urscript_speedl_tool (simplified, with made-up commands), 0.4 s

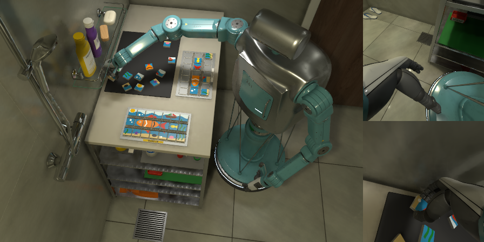R -377 1376 1177, 0 100 0, -79 0 62, 37, tips 15 19 124, 21 71 126, 4 72 125. L 388 1747 739, 4 75 66, 69 -50 52, 96, tips 15 12 123, 21 -106 124, 4 -106 125. Base. Camera 2219, 0 84 54, 100 0 0

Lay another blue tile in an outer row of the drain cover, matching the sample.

right: speedl(in_tool([-0.123, -0.089, -0.044, 0.01, 0.00, -0.67]), a=5)
right: rq_move(200)
right: set_thumb([0.001, 0.015, -0.002])
right: set_index([0.000, -0.009, -0.002])
right: set_middle([0.001, -0.002, -0.001])
left: speedl(in_tool([0.000, 0.000, 0.000, 0.00, 0.00, 0.00]), a=5)
left: rq_move(0)
left: set_thumb([0.000, 0.000, 0.000])
left: set_index([0.000, 0.000, 0.000])
left: set_middle([0.000, 0.000, 0.000])
set_base([0.000, 0.000, 0.000])
